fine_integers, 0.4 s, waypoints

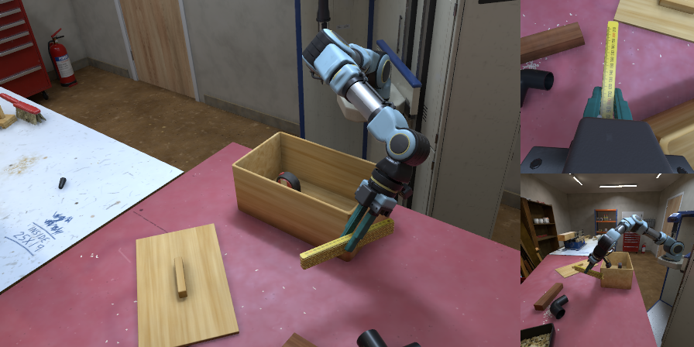R 847 -362 151, 21 -55 -81, -94 -34 -1, 16. Camera 1619 -561 896, -82 3 -57, 9 99 -8
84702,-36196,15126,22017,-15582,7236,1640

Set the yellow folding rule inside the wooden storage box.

76814,-38064,21737,17628,-19320,5856,45
